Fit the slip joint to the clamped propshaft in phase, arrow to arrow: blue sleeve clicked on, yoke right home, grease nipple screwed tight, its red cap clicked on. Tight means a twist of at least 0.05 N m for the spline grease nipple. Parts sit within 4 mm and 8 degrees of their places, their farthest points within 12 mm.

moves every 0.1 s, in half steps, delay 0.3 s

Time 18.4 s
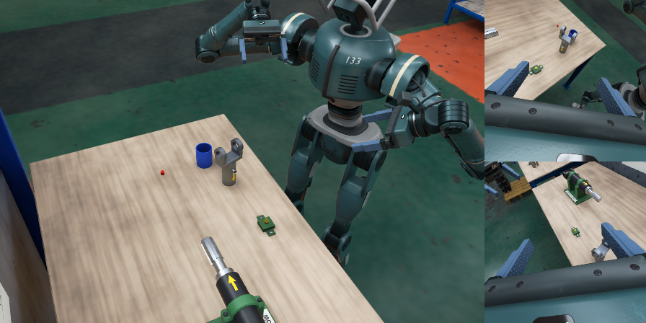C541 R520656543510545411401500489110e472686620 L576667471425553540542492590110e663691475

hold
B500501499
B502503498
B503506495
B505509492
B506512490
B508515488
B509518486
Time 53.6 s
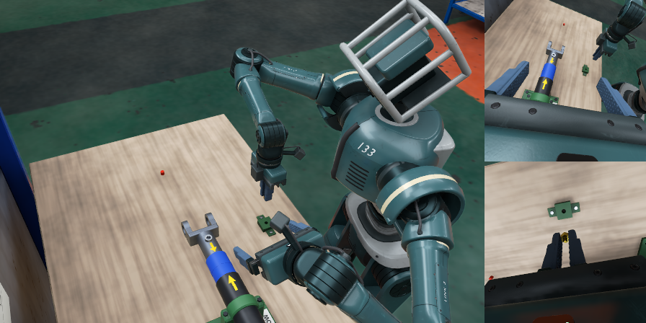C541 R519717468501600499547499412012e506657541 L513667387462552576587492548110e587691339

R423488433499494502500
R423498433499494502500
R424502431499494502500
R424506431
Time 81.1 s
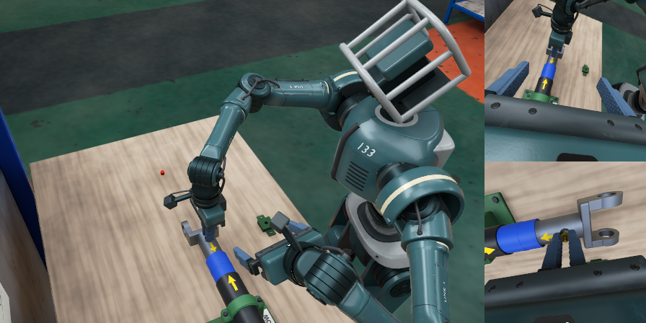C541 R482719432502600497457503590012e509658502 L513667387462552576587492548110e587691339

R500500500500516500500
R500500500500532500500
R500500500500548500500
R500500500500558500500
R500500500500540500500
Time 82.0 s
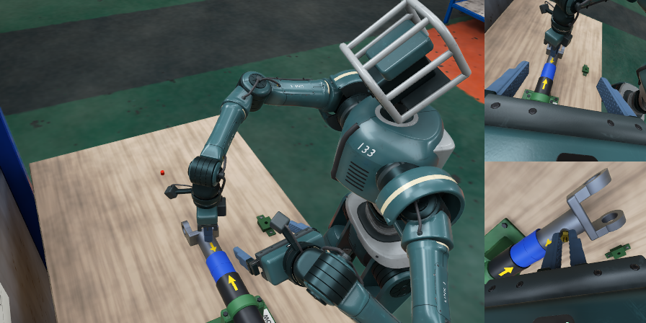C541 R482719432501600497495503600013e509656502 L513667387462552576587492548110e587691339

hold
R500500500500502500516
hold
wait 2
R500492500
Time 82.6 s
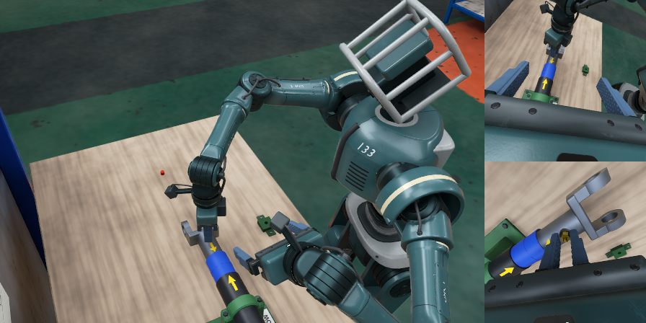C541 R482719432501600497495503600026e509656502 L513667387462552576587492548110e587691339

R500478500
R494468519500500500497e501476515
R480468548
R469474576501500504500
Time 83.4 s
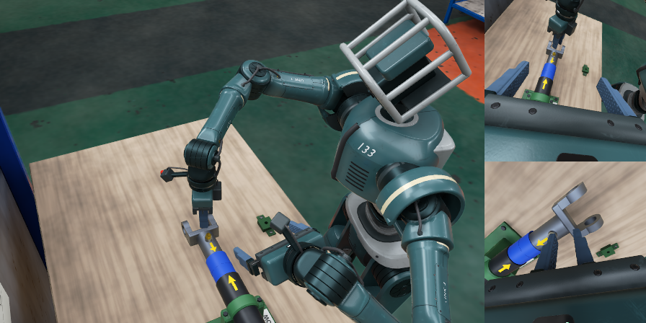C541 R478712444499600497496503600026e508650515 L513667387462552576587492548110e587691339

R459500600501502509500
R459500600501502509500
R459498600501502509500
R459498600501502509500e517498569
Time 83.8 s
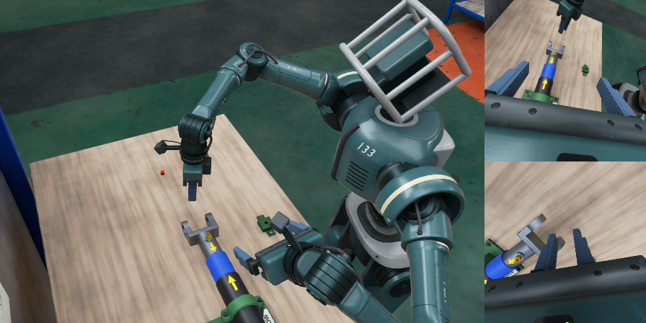C541 R468711466492600498496502600026e508649534 L513667387462552576587492548110e587691339

R459500598501502509500e519498563
R459500598501502509500
R459500598501502509500
R459504598501502509500
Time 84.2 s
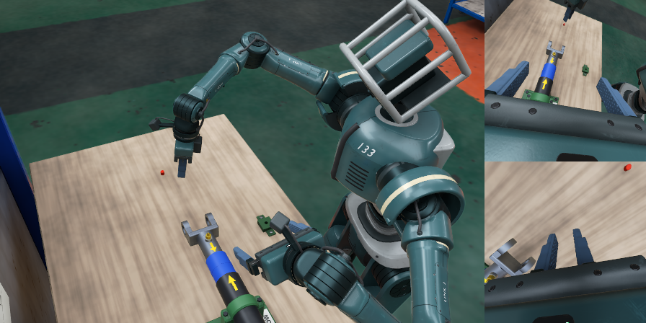C541 R459711488485599498498502600026e511649550 L513667387462552576587492548110e587691339

R459510598501502509500
R460526594501500509500
R464546585501500509500
R473568563501502509500
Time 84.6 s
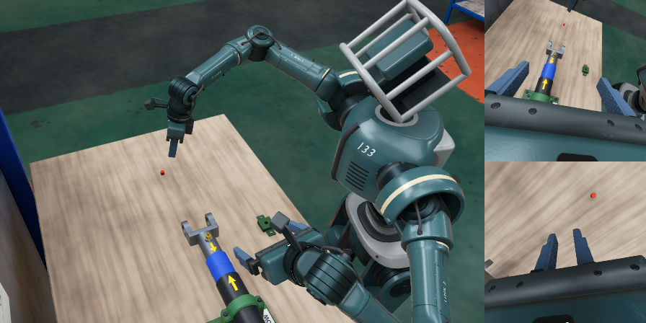C541 R450712510478598499499501600026e516652563 L513667387462552576587492548110e587691339

R484590537501502509500e501532515
R493594515500500506500e493530502
R497586503
R500570500
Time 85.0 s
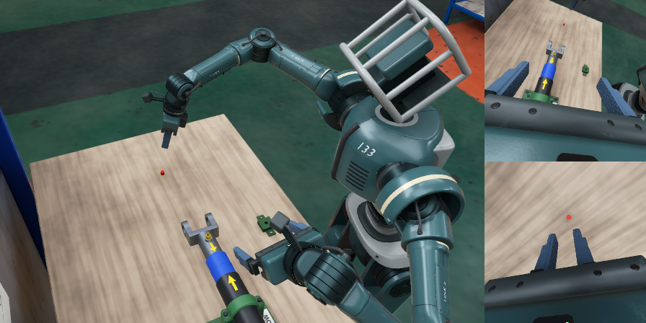C541 R443724526471596500500500600026e517659569 L513667387462552576587492549110e587691339

R501548498
R501526498
R500510500
hold
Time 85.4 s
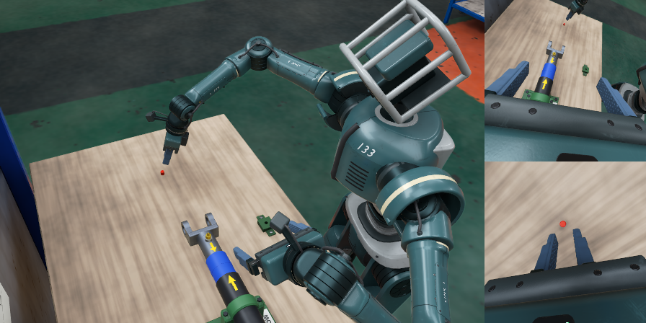C541 R442741527470595500500500600026e515665568 L513667387462552576587492549110e587691339

hold
hold
R496508499
R491518497
R486526498
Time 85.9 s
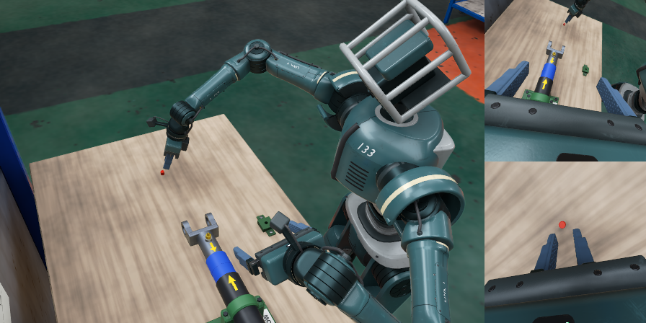C541 R442744527469595500500500600026e515666568 L513667387462552576587492548110e587691339

R484528497499500502500
R484526497
R486520498
R492514497
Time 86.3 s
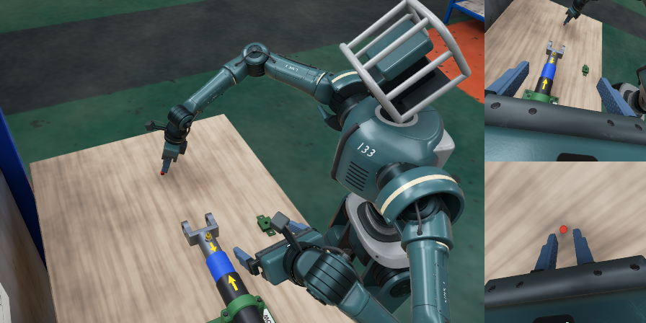C541 R439749527469595500500500600026e513669566 L513667387462552576587492549110e587691339

R496506499500500500474
R500504500
hold
R500502500
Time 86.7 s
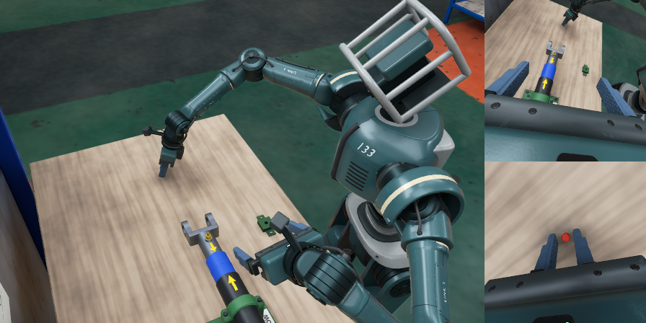C541 R437752526469595500500500600020e512671563 L513667387462552576587492549110e587691339

hold
hold
R499488502
R501474498
R511456478500494500500
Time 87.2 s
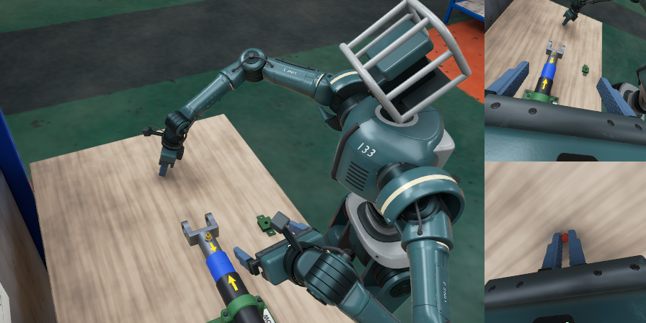C541 R437752526469595500501500600012e512671563 L513667387462552576587492548110e587691339

R523446455501488498500
R532446435501484498500
R539454420499480497500e497466484
R543460413499478497500
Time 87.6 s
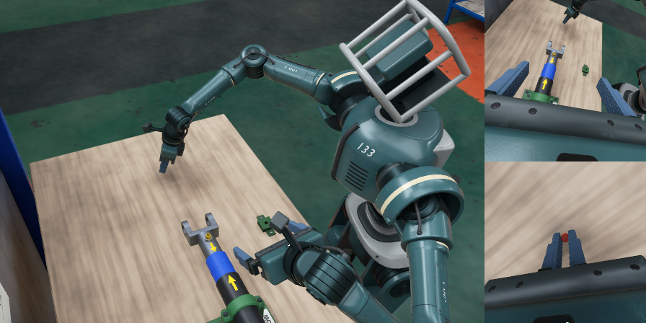C541 R440744521469595498496500600012e513667564 L513667387462552576587492548110e587691339

R545464414499478497500
R546464412499478497500
R543464413499480497500
R543464413500480500500
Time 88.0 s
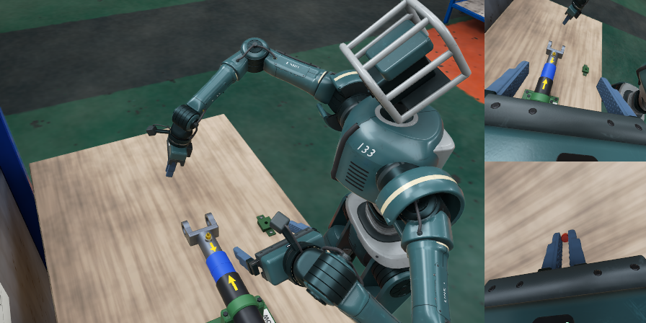C541 R450734503471596493480501598012e512660560 L513667387462552576587492548110e587691339

R543466413500478500500
R546466412498478499500e491476457
R543466413498478499500e492474453
R544464411498478499500
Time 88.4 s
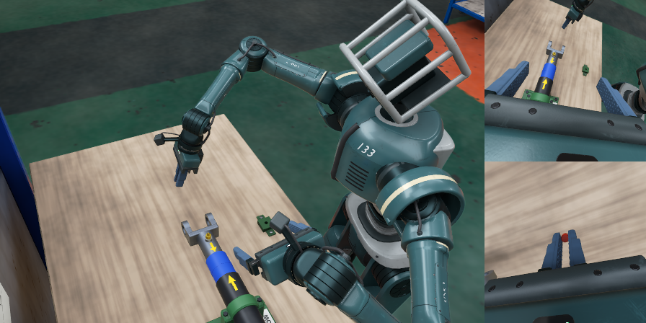C541 R460726484473596489464501593012e510656553 L513667387462552576587492548110e587691339

R546464412498478499500
R545466414498480499500
R546466412497480501500
R546466412497478501500
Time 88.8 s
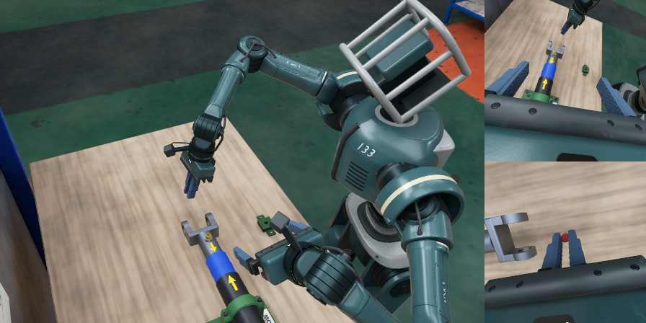C541 R470718464476596483449502586012e508651542 L513667387462552576587492548110e587691339

R543468413497478501500
R541474421497482501500
R536484430497486501500
R523502457500492500500e502498463
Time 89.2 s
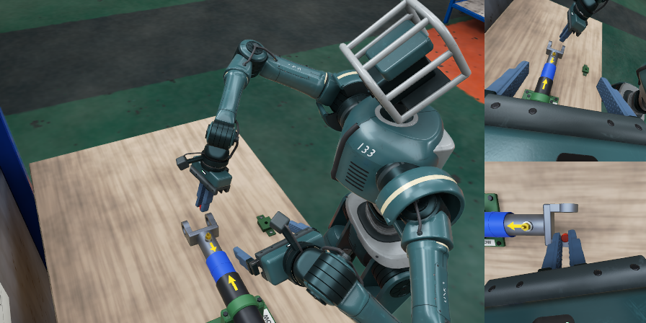C541 R480711445478595478436503577012e507648529 L513667387462552576587492548110e587691339

R510518482500496500500e500500481
R502514494
R500506500
hold
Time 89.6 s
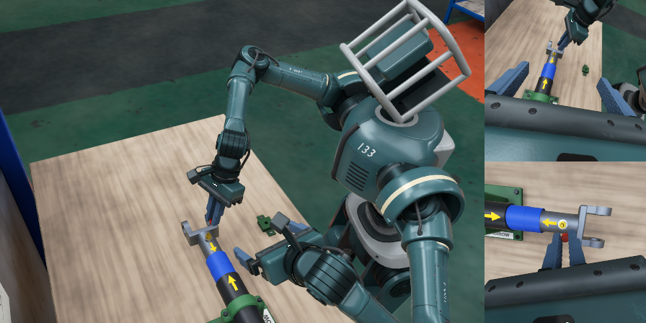C541 R485710435479595476430503572012e508648520 L513667386462552576587492549110e587691339

hold
R496504494
R489508488
R486510485
R487508487
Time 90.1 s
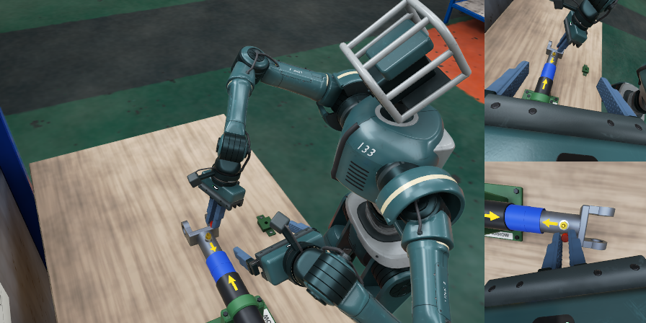C541 R485711435479595476430503572012e508648520 L513667387462552576587492548110e587691339

R492510491
R499514497
R500520500
R500522500
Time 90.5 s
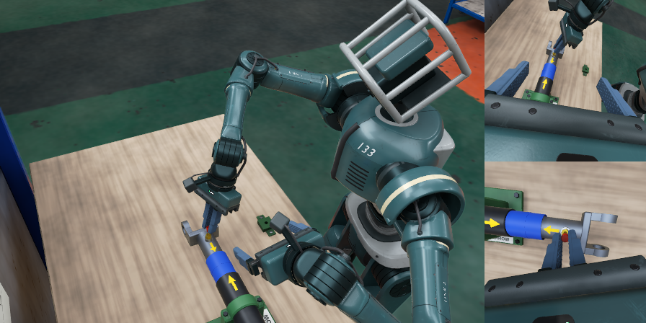C541 R482713432479595476430503572012e507650517 L513667387462552576587492549110e587691339

R500522500
R502528501
R502530501
hold
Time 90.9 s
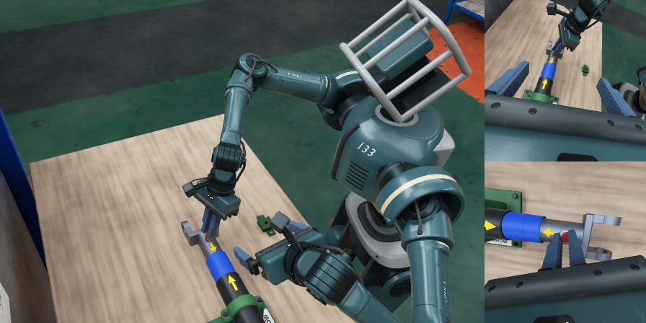C541 R482716432479595476430503572012e507651517 L513667387462552576587492548110e587691339

hold
R499518502
R499506502
R499500502
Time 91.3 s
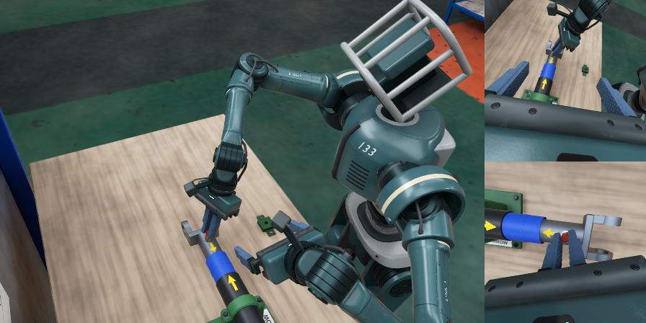C541 R482716431477594475430503572012e507651517 L514667387462552576587492548110e587691339

R499496502503500499500
R499494502
hold
hold
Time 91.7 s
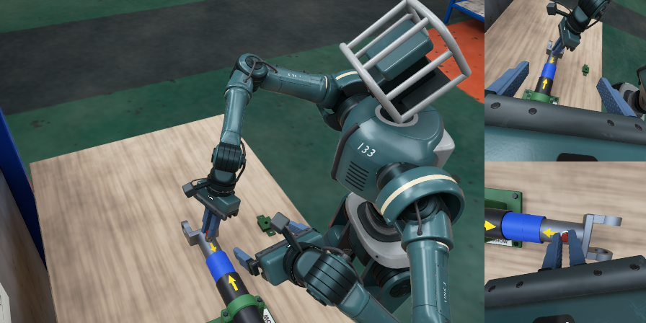C541 R482716431479595476430503572012e507652516 L513667387462552576587492549110e587691339

R499494502500502500517
hold
hold
R502502501
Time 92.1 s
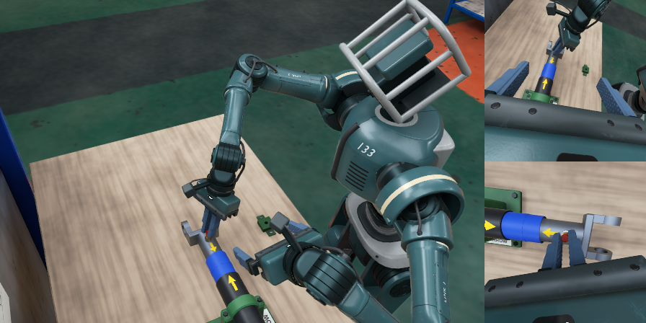C541 R482716431480595476431503572012e507652516 L513667387462552576587492548110e587691339

hold
hold
R502494501
R505484504
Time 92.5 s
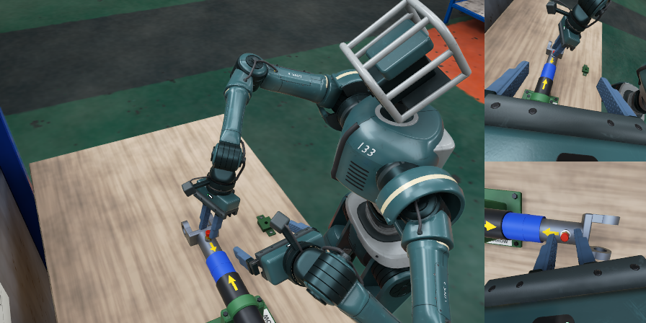C541 R482716432479595476431503572029e507651517 L513667387462552576587492548110e587691339

R513464513500500500540
R524442523500500500540
R532428532500500500540
R538428538500500500540
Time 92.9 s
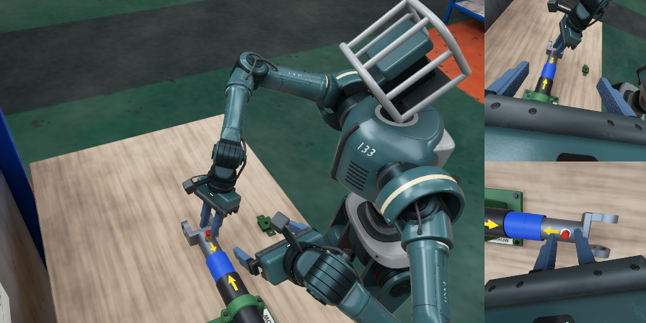C541 R484711433479595476431503572034e508649518 L513667387462552576587492548110e587691339

R533442534500500500540
R523458525500500500540
R513478513503500499540
R505492504
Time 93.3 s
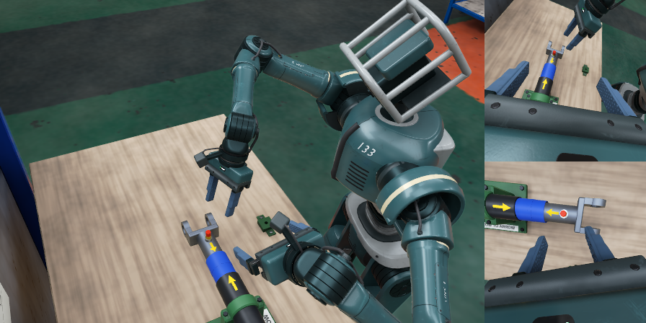C541 R491697440479595476431503572070e511641527 L513667387462552576587492548110e587691339

R502500501500500500500
hold
hold
hold
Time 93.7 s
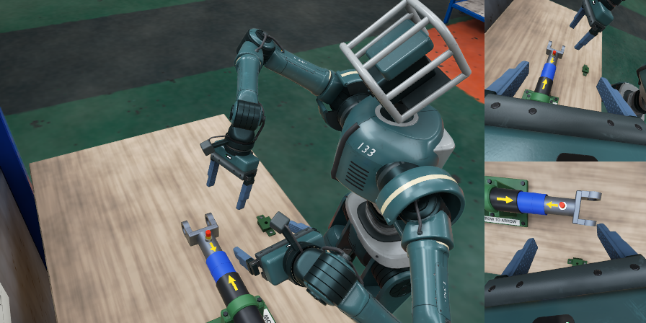C541 R493694442479595477431502572106e512639529 L513667387462552576587492549110e587691339

hold
hold
hold
hold
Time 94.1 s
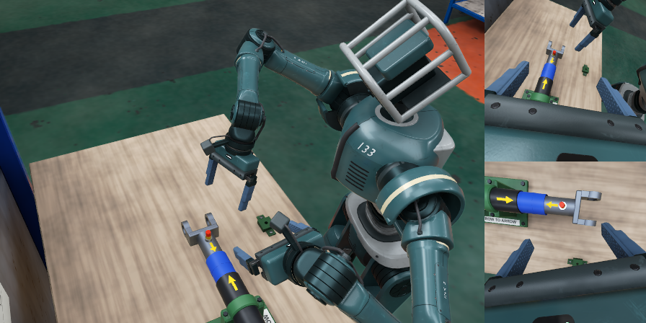C541 R493694442479595477431502572110e512639529 L513667387462552576587492548110e587691339

hold
hold
hold
hold
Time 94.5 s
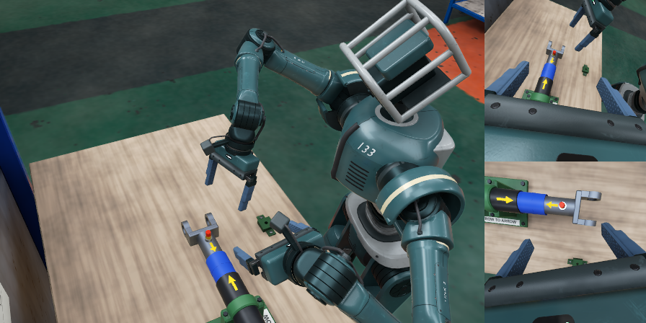C541 R493694442479595477431502572110e512639529 L513667387462552576587492548110e587691339

done
